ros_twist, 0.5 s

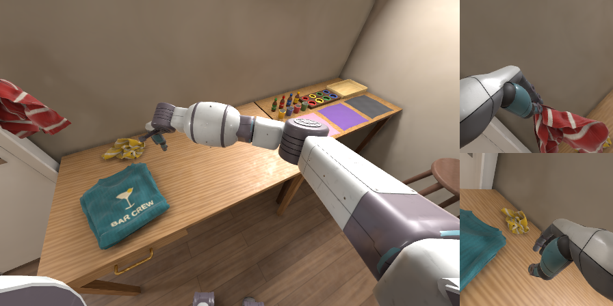R 660 324 980, 6 5 -100, 73 68 8, 36, tips 21 30 154, 30 86 155, 6 86 154. L 562 669 1361, 46 5 -88, -88 -11 -47, 0, tips 22 -48 154, 32 -61 154, 7 -59 154. Base. Head 0 49. Camera 106 1 1545, 66 0 -75, 0 -100 0

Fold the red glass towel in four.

right_twist: {linear: {x: 0.000, y: 0.000, z: 0.000}, angular: {x: 0.00, y: 0.00, z: 0.00}}
right_gripper: {position: 0.036}
right_thumb: {thumb_x: 0.000, thumb_y: 0.000, thumb_z: 0.000}
right_index: {index_x: 0.000, index_y: 0.000, index_z: 0.000}
right_middle: {middle_x: 0.000, middle_y: 0.000, middle_z: 0.000}
left_twist: {linear: {x: 0.000, y: 0.000, z: 0.000}, angular: {x: 0.00, y: 0.00, z: 0.00}}
left_gripper: {position: 0.000}
left_thumb: {thumb_x: 0.000, thumb_y: 0.000, thumb_z: 0.000}
left_index: {index_x: 0.000, index_y: 0.000, index_z: 0.000}
left_middle: {middle_x: 0.000, middle_y: 0.000, middle_z: 0.000}
cmd_vel: {linear: {x: 0.034, y: -0.149}, angular: {z: 0.210}}
head: {pan: 0.00, tilt: 0.00}
